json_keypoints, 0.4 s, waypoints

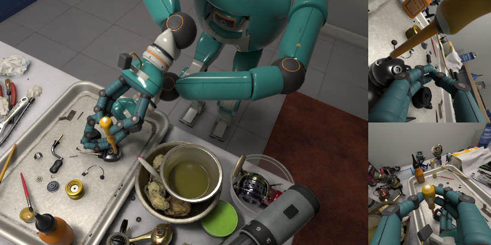R 786 -22 902, 83 -19 -52, -27 -96 -8, 16, tips 0 -18 145, 12 15 145, -12 16 146. L 796 -95 782, 81 -46 -35, 1 -60 80, 0, tips 0 7 145, 12 -1 145, -12 -2 146. Camera 1026 223 1375, -55 -20 -81, -46 88 9
{"right": {"points": [686.1, 0.5, 964.4, 790.9, -5.3, 903.6, 781.3, -39.7, 900.7], "thumb": [0.0, -17.6, 144.8], "index": [11.5, 15.1, 145.5], "middle": [-11.5, 15.6, 145.5]}, "left": {"points": [698.0, -39.3, 824.6, 795.8, -100.5, 790.2, 795.6, -88.5, 774.1], "thumb": [0.0, 7.3, 144.7], "index": [11.5, -0.8, 145.1], "middle": [-11.5, -2.1, 146.1]}}

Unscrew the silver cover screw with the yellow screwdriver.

{"right": {"points": [696.5, 29.3, 963.7, 791.6, -11.8, 902.3, 780.5, -29.7, 900.7], "thumb": [0.0, 5.1, 133.9], "index": [11.5, -4.7, 136.6], "middle": [-11.5, -0.6, 139.2]}, "left": {"points": [699.3, -39.5, 819.2, 797.4, -100.6, 785.4, 797.2, -88.8, 769.3], "thumb": [0.0, 5.3, 143.8], "index": [11.5, -2.8, 145.3], "middle": [-11.5, -1.7, 145.5]}}
